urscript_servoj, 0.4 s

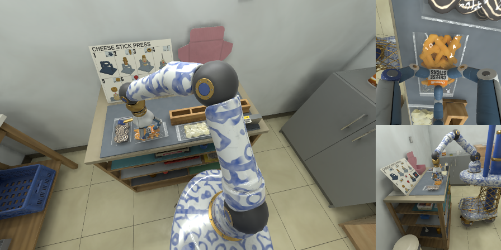R joints -22 37 37 94 -29 59 79, 395 357 836, 3 -5 -100, 99 -16 4, 37, tips 0 -27 133, 23 14 132, -23 13 133. Torso joints 423. Base. Camera 12 154 1437, 58 2 -82, 4 -100 0
servoj([-0.3859, 0.6524, 0.6500, 1.6407, -0.5059, 1.0370, 1.3731])
rq_move(188)
set_thumb([0.000, -0.027, 0.133])
set_index([0.023, 0.014, 0.132])
set_middle([-0.023, 0.013, 0.133])
set_torso([0.423])
set_base([0.000, 0.000, 0.0000])

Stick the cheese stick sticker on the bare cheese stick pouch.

servoj([-0.3866, 0.6567, 0.6456, 1.6475, -0.5094, 1.0259, 1.3758])
rq_move(214)
set_thumb([0.000, -0.023, 0.130])
set_index([0.018, 0.008, 0.130])
